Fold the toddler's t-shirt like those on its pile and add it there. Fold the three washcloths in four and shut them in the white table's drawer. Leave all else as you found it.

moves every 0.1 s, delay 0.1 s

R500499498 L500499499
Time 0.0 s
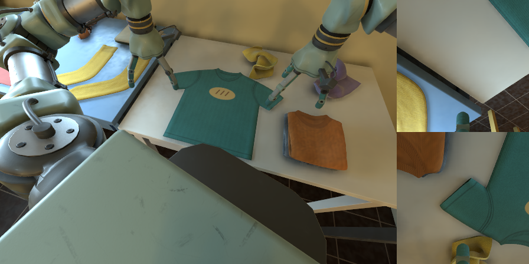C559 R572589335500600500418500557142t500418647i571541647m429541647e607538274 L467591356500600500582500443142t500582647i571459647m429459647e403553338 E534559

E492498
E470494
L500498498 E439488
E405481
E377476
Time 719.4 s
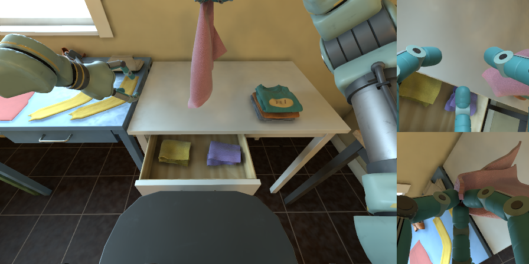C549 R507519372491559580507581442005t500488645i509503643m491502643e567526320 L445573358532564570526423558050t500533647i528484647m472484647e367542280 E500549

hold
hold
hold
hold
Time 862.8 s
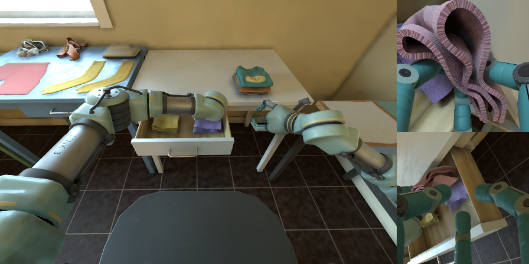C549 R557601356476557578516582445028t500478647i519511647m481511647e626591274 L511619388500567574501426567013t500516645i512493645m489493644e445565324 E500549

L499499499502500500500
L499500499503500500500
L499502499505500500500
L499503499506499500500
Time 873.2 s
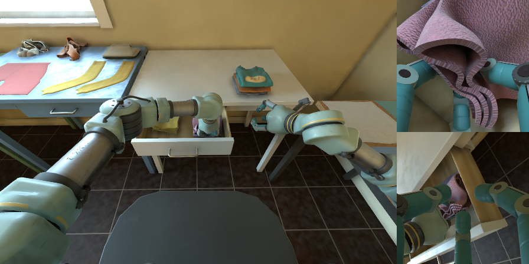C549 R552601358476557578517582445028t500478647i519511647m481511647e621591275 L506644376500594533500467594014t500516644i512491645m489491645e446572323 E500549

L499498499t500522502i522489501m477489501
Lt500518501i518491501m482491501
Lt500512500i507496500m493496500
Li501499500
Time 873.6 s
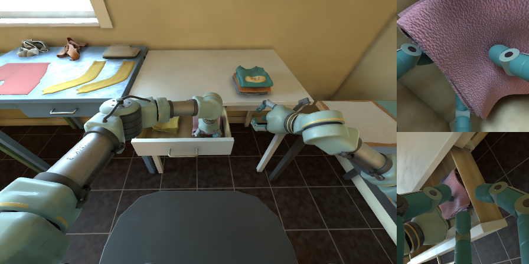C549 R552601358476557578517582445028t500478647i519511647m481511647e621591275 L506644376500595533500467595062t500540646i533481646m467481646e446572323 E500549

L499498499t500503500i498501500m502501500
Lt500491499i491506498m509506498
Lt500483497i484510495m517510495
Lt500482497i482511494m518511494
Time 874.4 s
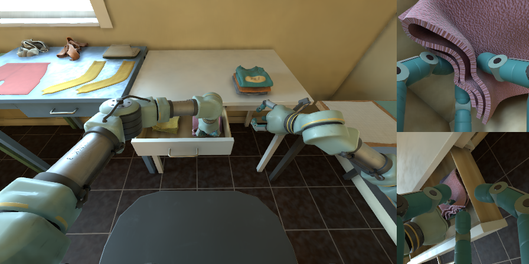C549 R552601358476557578517582445028t500478647i519511647m481511647e621591275 L506644376500595533500467595024t500524643i515491642m485491642e446572323 E500549

L499496498i503499503m497498503
L499496497t500501501i503499502
L499496497t500501501m498499502
L499495497i502499501
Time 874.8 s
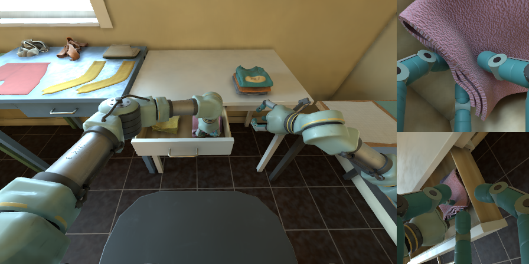C549 R552601358476557578517582445028t500478647i519511647m481511647e621591275 L505643375500595533500467595030t500525645i519489645m481489645e445571323 E500549

L499494497m499499501
L499493497
L499493497
Lm499500500
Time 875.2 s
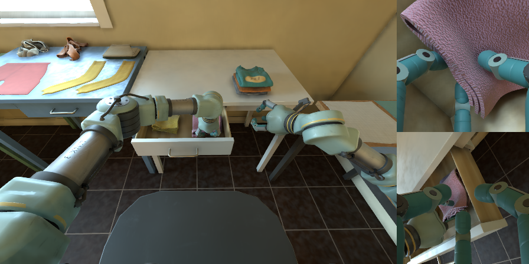C549 R552601358476557578517582445028t500478647i519511647m481511647e621591275 L505642375500595533500467595033t500526646i520488646m480488646e445570324 E500549

Lt500508501i509495501m490495501
Lt500512501i513493501m487493501
Lm489494500
hold
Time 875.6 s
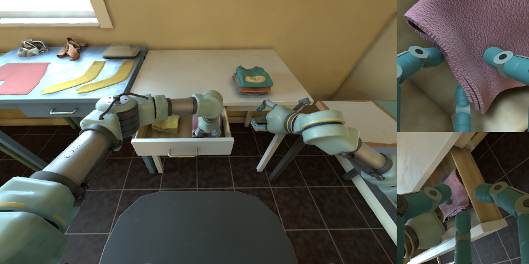C549 R557601356476557578516582445028t500478647i519511647m481511647e626591274 L510641373500595533500467595052t500535647i529484647m471483647e449569323 E500549

hold
L500497498
L500496498
L500494497
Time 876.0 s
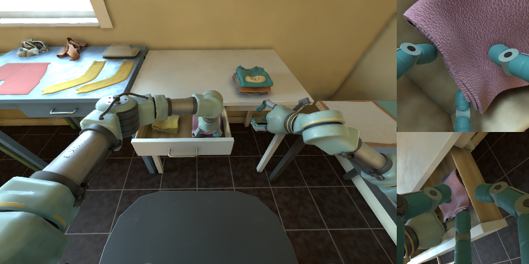C549 R557601356476557578516582445028t500478647i519511647m481511647e626591274 L510641373500595533500467595060t500538647i533481647m467481646e449569323 E500549

L499493496
L499492496
L499491495
L499490495
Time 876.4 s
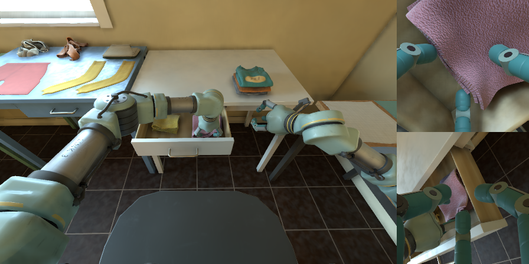C549 R552601358476557578517582445028t500478647i519511647m481511647e621591275 L506639373500595533499467595060t500538647i533481647m467481646e444568324 E500549

L499489495
L498488495501500500500
L499487495
L499486494502500500500
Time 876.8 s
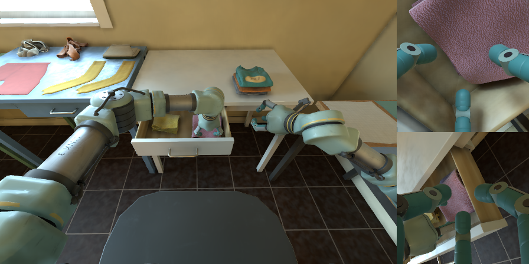C549 R552601358476557578517582445028t500478647i519511647m481511647e621591275 L505636372500594533500467594060t500538647i533481647m467481646e443566324 E500549

L499485494502500500500e499488502
L498484494502500500500
L498483495502500500500
L498483494502500500500
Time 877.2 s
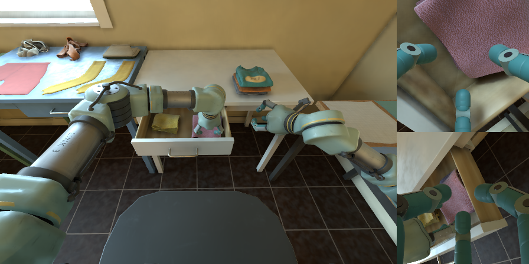C549 R557601356476557578516582445028t500478647i519511647m481511647e626591274 L510631369500594535500465594060t500538647i533481647m467481646e446562324 E500549

L498482494502500500500
L497481493503500500500
L495480494504500500500
L492479493504500500500
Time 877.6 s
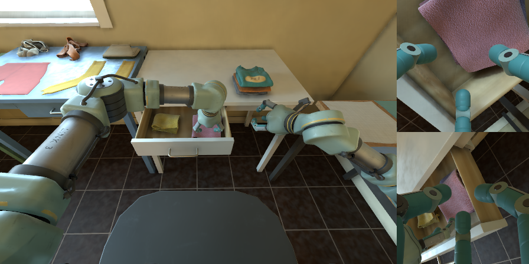C549 R557601356476557578516582445028t500478647i519511647m481511647e626591274 L510625368500592538500462592060t500538647i533481647m467481646e444558324 E500549

L489478493504500500500
L487477492504500500500
L486477492504500500500
L486478493504500500500
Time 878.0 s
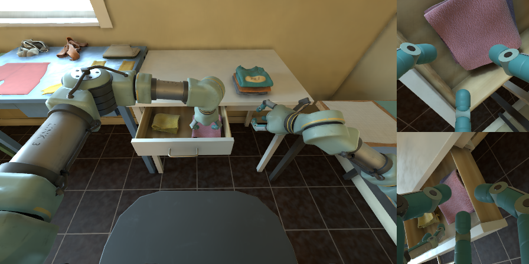C549 R557601356476557578516582445028t500478647i519511647m481511647e626591274 L506618366500590543500457590060t500538647i533481647m467481646e440552325 E500549

L488481494503500500500
L490485495502500500500
L493489496502500500500
L496493497
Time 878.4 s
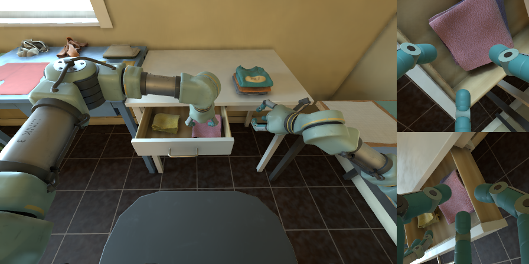C549 R557601356476557578516582445028t500478647i519511647m481511647e626591274 L502612364500589546500454589060t500538647i533481647m467481646e435547324 E500549

hold
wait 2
L498499497501500500500t500495500i495502500m504502500
L496499493502500500500
L493500489503500500500t500495500i495502500m504502500
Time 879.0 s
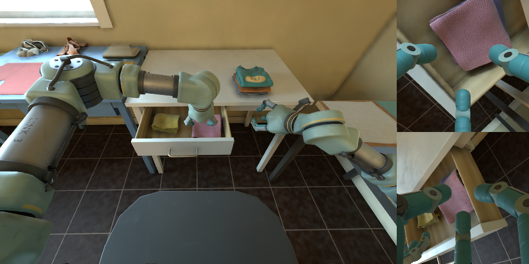C549 R557601356476557578516582445028t500478647i519511647m481511647e626591274 L502611364500588547500453588059t500537647i532482647m468482646e434546324 E500549

L490501485504500500500t500495500i495503500m504502500
L488502481506500500500t500495500i496503500m504502500
L487503478507500500500t500495500i496503500m504502500
L486503477507500500500t500495500i495503500m504502500
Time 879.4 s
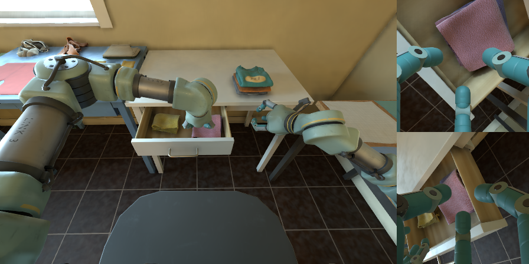C549 R557601356476557578516582445028t500478647i519511647m481511647e626591274 L499612360500586551500449586045t500530647i526485647m473484646e431546323 E500549

L486503477507500500500t500495500m504502500
L486503477507500500500t500495500i495503500m504502500
L487504477507500500500t500495500i495503500m504502500
L487504478507500500500t500495500i495503500m504502500
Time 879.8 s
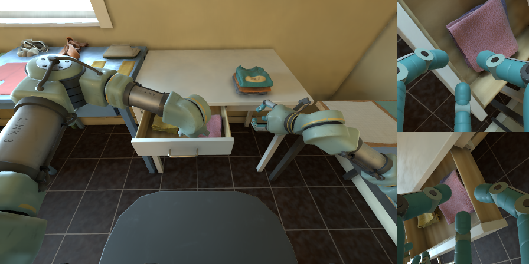C549 R557601356476557578516582445028t500478647i519511647m481511647e626591274 L495613352500581558500442581034t500524647i521488647m477487646e428545323 E500549

L488504479507500500500t500495500i495503500m504502500
L489506481507500500500t500495500i495503500m504503500
L490507482507500500500t500495500i495503500m504503500
L491509482507500500500t500495500i495503500m504503500
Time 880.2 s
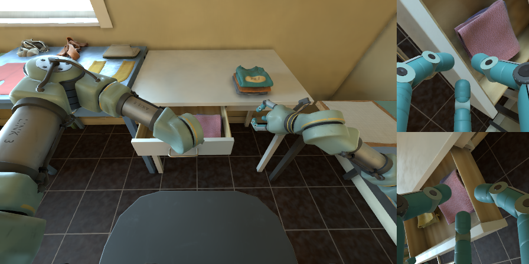C549 R557601356476557578516582445028t500478647i519511647m481511647e626591274 L491615346500576565500435576022t500518647i516491647m482489646e427546323 E500549

L490511482507500500500t500495500i495503500m504502500
L491514482507500500500t500495500i495503500m504502500
L491516483507500500500t500495500i495503500m504502500
L491517484507500500500t500495500i495503500m504502500
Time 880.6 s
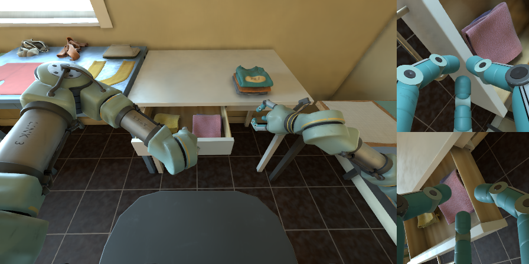C549 R557601356476557578516582445028t500478647i519511647m481511647e626591274 L488618340500570571500429570011t500512647i510494647m486492647e428550323 E500549

L492519485506500500500t500495500i495503499m504503500
L493519487506500500500t500495500m504503500
L494519488507500500500m505503500
L496518491507500500500m505502500
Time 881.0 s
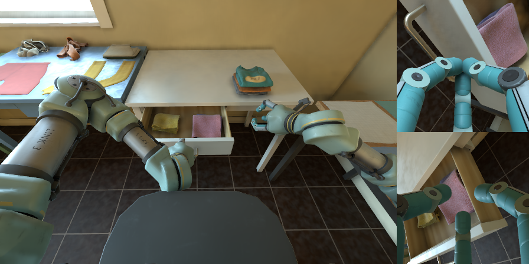C549 R557601356476557578516582445028t500478647i519511647m481511647e626591274 L485625335500565576500424565001t500507647i506496648m490495647e431558324 E500549

L497517494506500500500m505503500
L498515496505499500500t500494497i494504497m505503497
L499515497505500500500
L499514497505500500500t500495497
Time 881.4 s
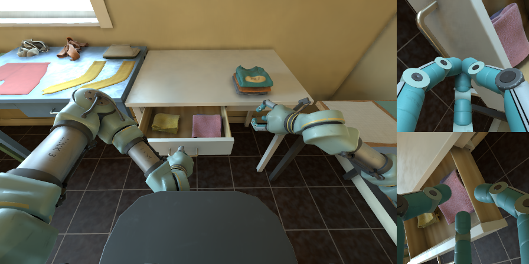C549 R557601356476557578516582445028t500478647i519511647m481511647e626591274 L484631333500559581500419559000t500507648i507495648m493496648e433566323 E500549

L499514498505500500500t500494497i493505496m505503497
L499514498504500500500
L500513498504500500500
L500512498503500499500e499517495
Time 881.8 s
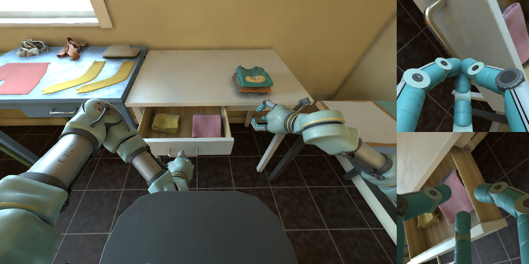C549 R557601356476557578516582445028t500478647i519511647m481511647e626591274 L484636333500554584501416554000t500506647i506495648m492496647e434574321 E500549

L499511498503500499500t500495497e496518494
L498509499503500500500e493518493
L499506498i494504496e494515494
Le496509496
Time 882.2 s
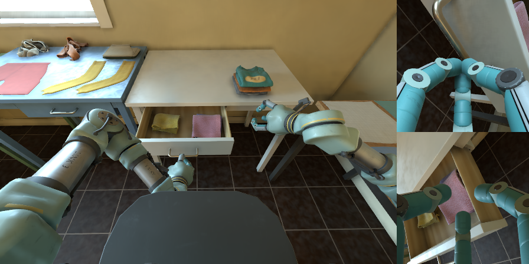C549 R557601357476557578516582445028t500478647i519511647m481511647e626591274 L484641333500551586500414551000t500506647i506495648m492496647e433580319 E500549

Lt500495498
L499499499t500496498
hold
L499499499
hold
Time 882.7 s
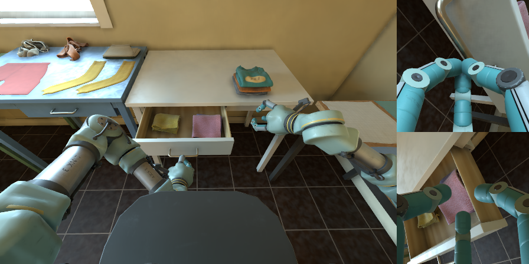C549 R553603353477557578516582445028t500478647i519511647m481511647e621593270 L480644330501550586501414550000t500506647i506495647m492496647e428585316 E500549

L500499500
L500499501i495503497e497502499
L500499503e495503498
L499499504e493502498
L499499505e497497501
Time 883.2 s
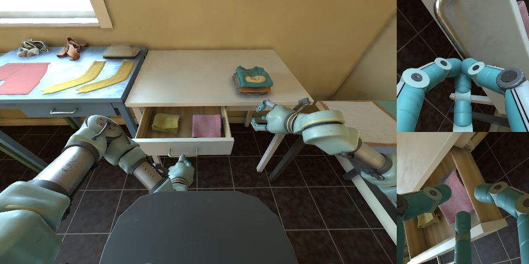C549 R557601357476557578516582445028t500478647i519511647m481511647e626591274 L484642334500550586500414550000t500506647i506495647m492496647e431584318 E500549

L499499506
L499499507t500496497
L500498508e498495501
L499498509e496496500
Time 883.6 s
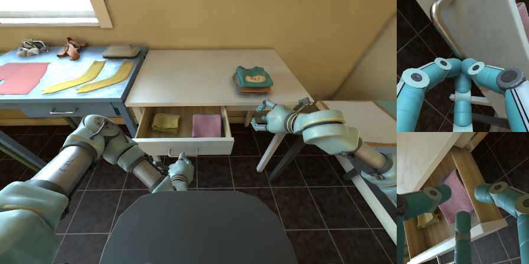C549 R557601357476557578516582445028t500478647i519511647m481511647e626591274 L484642336500550586501414550000t500506647i506495647m492496647e430583318 E500549

L499498512t500497498e495496500
L499499516
L499499519
L499498521e497489503
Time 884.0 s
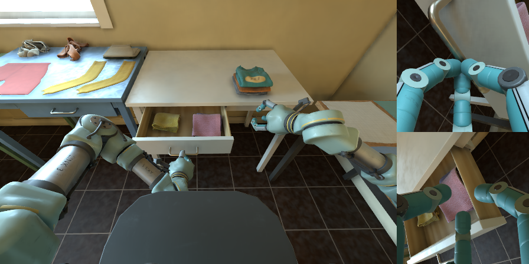C549 R557601357476557578516582445028t500478647i519511647m481511647e626591275 L484642339500551586500414551000t500506646i506494647m493495647e429582319 E500549

L499498522e494493501
L499498523
L499498524
L498498526
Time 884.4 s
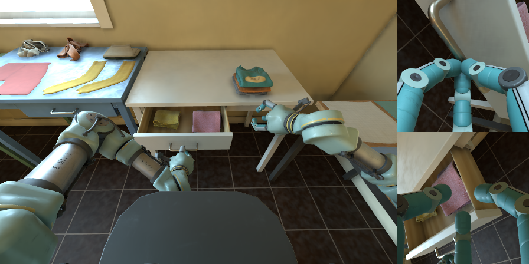C549 R553603354477557579516582445028t500478647i519511647m481511647e621593271 L480644342501551586501414551000t500506646i506494647m493495647e423582317 E500549

L498498527e497489503
L498498528e494495500
L498498529
L498498529m504503498
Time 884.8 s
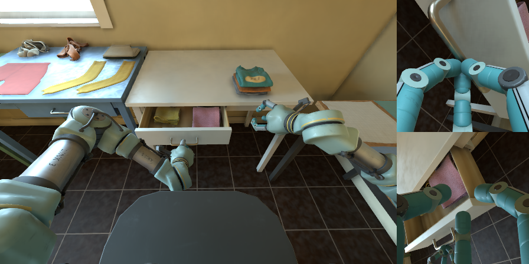C549 R557601357476557578516582445028t500478647i519511647m481511647e626591274 L484642353500551586500414551000t500506646i506494647m493495646e426576320 E500549

L498498530i496504497
L499498530
L499498530
L498498529e502494502
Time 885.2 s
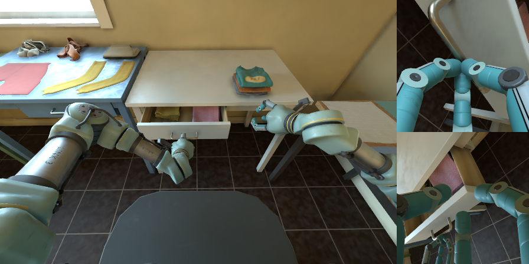C549 R557601357476557578516582445028t500478647i519511647m481511647e626591274 L484642362500551586500414551000t500506646i506494647m493495646e426574320 E500549

L498498529m503503498e498499500
L498498528e497502499
L498498528e500500500
L498498527e504495502
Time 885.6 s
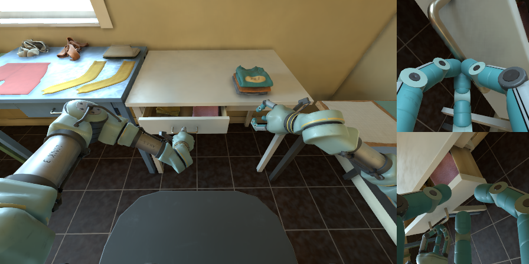C549 R557601357476557578516582445028t500478647i519511647m481511647e626591274 L484642370500551586500414551000t500506646i506494647m493495646e426572321 E500549

L498498526
L498497525t500494498i493506496m507505497
L498497524t500489495i488509492m511508493
L498497522t500493497i492507495m507506496
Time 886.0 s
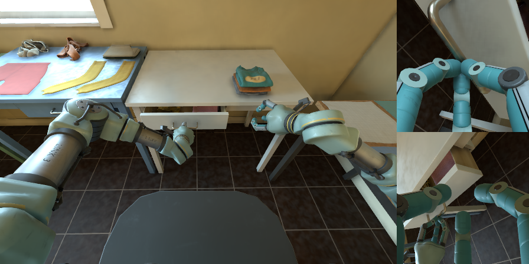C549 R557601357476557578516582445028t500478647i519511647m481511647e626591274 L484642378500551586500414551000t500506646i506494647m493494646e427571321 E500549

L498497521t500493497
L498498519
L498498517i491508495
L498498515t500493497
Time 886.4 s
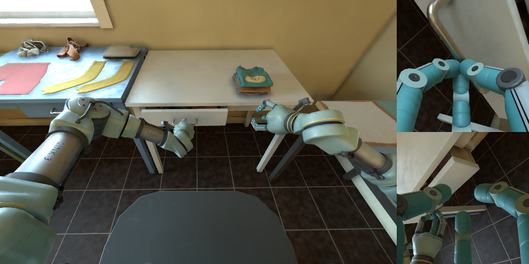C549 R557601357476557578516582445028t500478647i519511647m481511647e626591274 L484642384500551586500414551000t500505646i506493647m493494646e428570322 E500549

L498498514
L498498513
L498498512
L498498511
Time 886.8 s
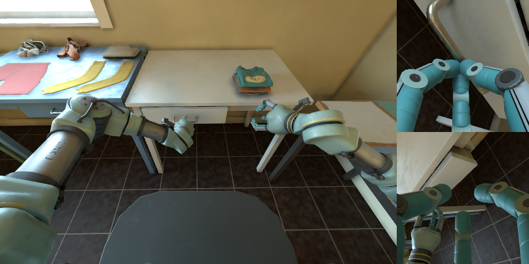C549 R557601357476557578516582445028t500478647i519511647m481511647e626591274 L483642388500551586500414551000t500504647i505493647m493493647e429569322 E500549

L498498511
L498499511
L498499511
L498499510
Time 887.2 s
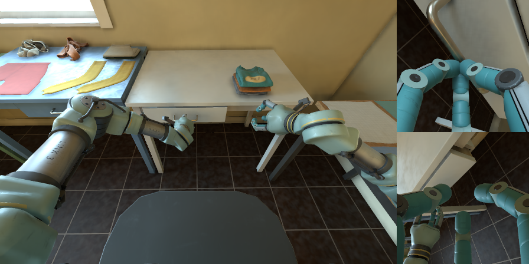C549 R557601357476557578516582445028t500478647i519511647m481511647e626591274 L483642391500551586500414551000t500504647i505493647m493493647e430569322 E500549

L498498509
L498498508
L498498507
hold
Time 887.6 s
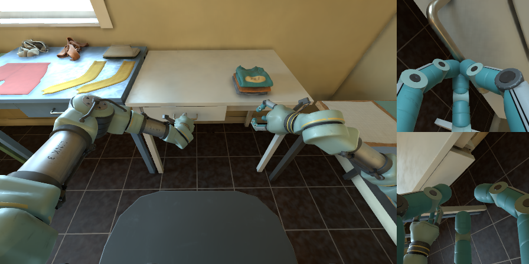C549 R557601357476557578516582445028t500478647i519511647m481511647e626591274 L483642393500551586500414551000t500504647i505493647m493493647e431569322 E500549

hold
hold
L498499504
hold
L498499505
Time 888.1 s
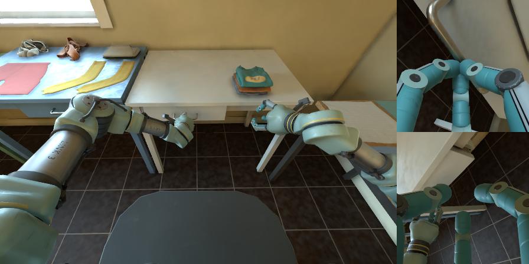C549 R557601357476557578516582445028t500478647i519511647m481511647e626591274 L483642394500551586500414551000t500504647i505493647m493493647e431569322 E500549

L498499505
L498498506
L498498507
L498498508
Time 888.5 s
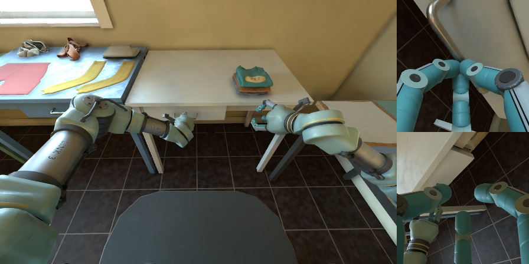C549 R557601357476557578516582445028t500478647i519511647m481511647e626591274 L483642394500551586500414551000t500504647i505493647m493493647e431569322 E500549

L498498508
L498498507
L499498507
L499498507
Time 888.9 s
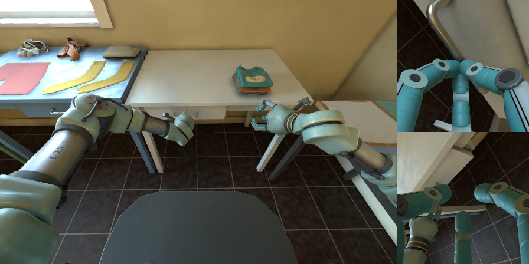C549 R557601357476557578516582445028t500478647i519511647m481511647e626591274 L483642396500551586500414551000t500504647i505493647m493493647e432569322 E500549

L498498507
L498498507
L498498506
L498498506
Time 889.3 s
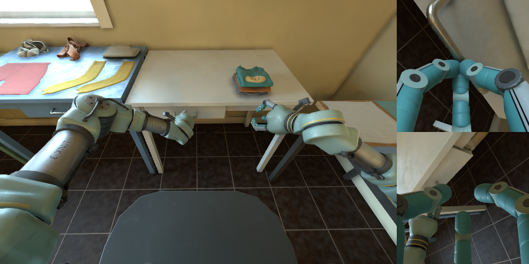C549 R557601357476557578516582445028t500478647i519511647m481511647e626591274 L483642397500551586500414551000t500504647i505493647m493493647e433569323 E500549

hold
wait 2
L499498504
hold
hold
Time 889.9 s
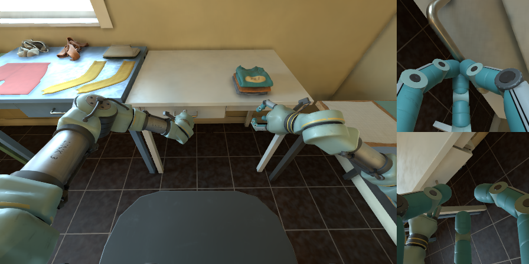C549 R557601357476557578516582445028t500478647i519511647m481511647e626591274 L483642398500551586500414551000t500504647i505493647m493493647e433569323 E500549

L499498504
hold
hold
L499498504
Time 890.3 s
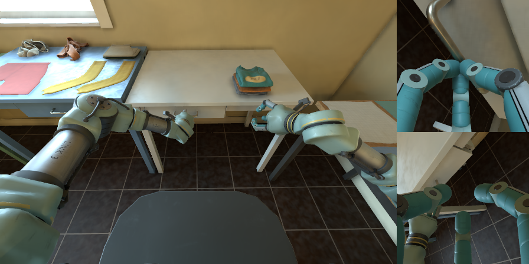C549 R557601357476557578516582445028t500478647i519511647m481511647e626591274 L483642399500551586500414551000t500504647i505493647m493493647e433569323 E500549

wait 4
L499498504
hold
hold
L499498505
hold
hold
L498498506
hold
hold
hold
